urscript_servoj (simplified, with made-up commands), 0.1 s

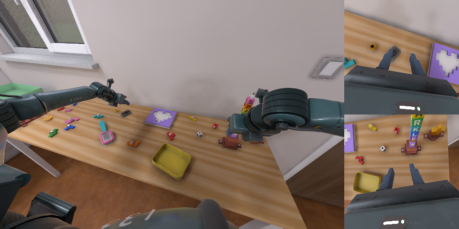R joints 98 43 -90 126 -112 85 76, 451 -119 194, 51 5 -86, 13 -99 2, 42. L joints 89 66 -100 76 -102 38 21, 625 488 111, 67 5 -74, 7 -100 -1, 46. Torso joints 295. Base. Head 16 38. Camera 112 24 497, 76 22 -61, 28 -96 0
right: servoj([1.7050, 0.7464, -1.5628, 2.1954, -1.9601, 1.4803, 1.3307])
right: rq_move(158)
left: servoj([1.5456, 1.1583, -1.7495, 1.3225, -1.7841, 0.6666, 0.3674])
left: rq_move(148)
set_torso([0.295])
set_base([0.000, 0.000, 0.0000])
set_head([0.2791, 0.6560])

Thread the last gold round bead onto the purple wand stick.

left: servoj([1.4996, 1.1246, -1.7585, 1.2285, -1.9176, 0.6300, 0.5697])
